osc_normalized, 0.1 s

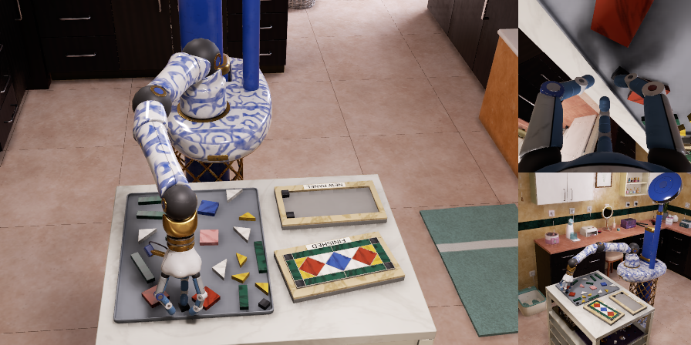R 765 -54 858, 31 -2 -95, -40 90 -15, 35, tips 0 -26 146, 22 12 146, -23 13 146. Base. Camera 1767 33 2001, -79 6 -61, 7 100 1

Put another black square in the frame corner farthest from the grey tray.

[-0.062, -0.007, 0.002, 0.000, 0.000, 0.000, 0.50, 0.000, 0.000, 0.000, 0.000, 0.000, 0.000, 0.000, 0.000, 0.000, 0.000, 0.000, 0.000]
